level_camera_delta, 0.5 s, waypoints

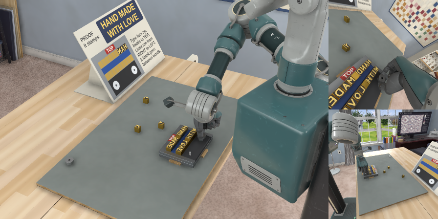R 119 835 1038, 0 100 3, 31 -3 95, 9, tips 12 29 124, 15 63 125, 6 44 72, -10 40 64, -21 39 57. Camera 885, 0 58 82, 100 0 0

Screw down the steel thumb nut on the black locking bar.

R500500500500583499499t500500500i500501500m500500500r500500500l500500499
